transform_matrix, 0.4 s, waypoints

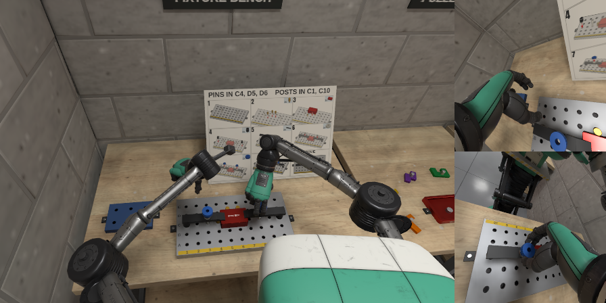R 483 -37 96, -1 -3 -100, -90 43 0, 28, tips 15 23 124, 24 66 125, 6 67 125, -10 43 56, -22 42 51. L 559 194 153, 1 1 -100, -82 -57 -2, 61, tips 15 -8 124, 23 -83 125, 6 -86 125, -10 -40 66, -22 -39 60. Base. Camera -23 166 888, 69 -11 -71, -11 -99 4
right matrix: -0.433 -0.901 -0.011 0.483 -0.901 0.433 -0.026 -0.037 0.028 -0.001 -1.000 0.096; gripper: 0.028; thumb: 0.015 0.023 0.124; index: 0.024 0.066 0.125; middle: 0.006 0.067 0.125; ring: -0.010 0.043 0.056; little: -0.022 0.042 0.051
left matrix: 0.571 -0.821 0.013 0.559 -0.821 -0.571 0.009 0.194 0.001 -0.016 -1.000 0.153; gripper: 0.061; thumb: 0.015 -0.008 0.124; index: 0.023 -0.083 0.125; middle: 0.006 -0.086 0.125; ring: -0.010 -0.040 0.066; little: -0.022 -0.039 0.060
base: 0.000 0.000 0.000

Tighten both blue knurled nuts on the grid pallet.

right matrix: -0.433 -0.901 -0.012 0.483 -0.901 0.433 -0.026 -0.037 0.029 0.000 -1.000 0.095; gripper: 0.014; thumb: 0.018 0.040 0.120; index: 0.023 0.058 0.123; middle: 0.006 0.060 0.122; ring: -0.011 0.042 0.056; little: -0.021 0.042 0.051
left matrix: 0.869 -0.495 0.002 0.497 -0.495 -0.869 -0.009 0.140 0.006 0.007 -1.000 0.128; gripper: 0.053; thumb: 0.015 -0.014 0.124; index: 0.023 -0.079 0.125; middle: 0.006 -0.080 0.125; little: -0.021 -0.039 0.060
